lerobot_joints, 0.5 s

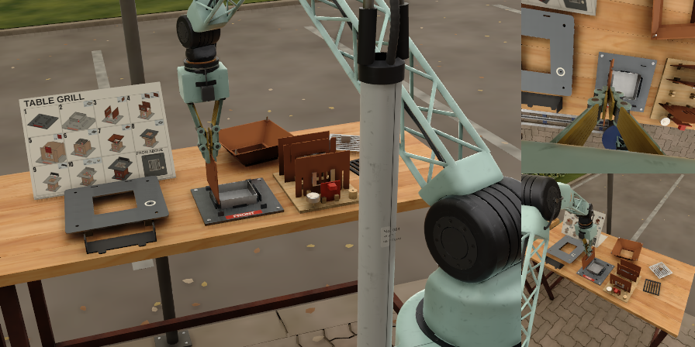R joints -19 45 83 0 52 19, 872 282 147, 0 0 -100, -1 -100 0, 2. Torso joints 150. Camera -765 568 852, 88 -23 -42, -27 -96 -5
{"j1.pos": -18.5, "j2.pos": 44.7, "j3.pos": 83.1, "j4.pos": -0.1, "j5.pos": 52.3, "j6.pos": 18.9, "grip.pos": 1, "t1.pos": 149.9}

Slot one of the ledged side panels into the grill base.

{"j1.pos": -18.5, "j2.pos": 44.8, "j3.pos": 83.2, "j4.pos": 0.0, "j5.pos": 52.0, "j6.pos": 19.0, "grip.pos": 0, "t1.pos": 150.0}
